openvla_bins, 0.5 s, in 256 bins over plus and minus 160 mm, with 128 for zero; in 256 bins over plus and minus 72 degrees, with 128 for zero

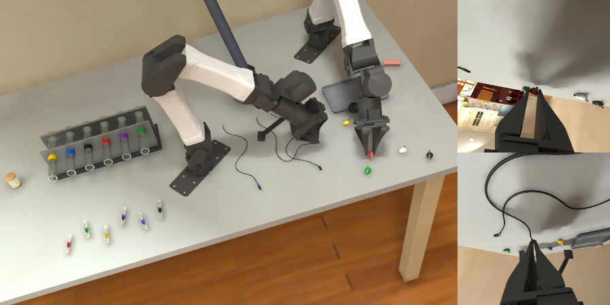R 231 -33 1397, 76 38 53, -8 -76 65, 5. L 373 -5 1363, 10 99 10, 99 -10 -7, 17. Camera 1126, -17 -62 -77

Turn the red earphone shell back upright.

128 128 128 128 128 128 0 118 122 119 136 55 132 55
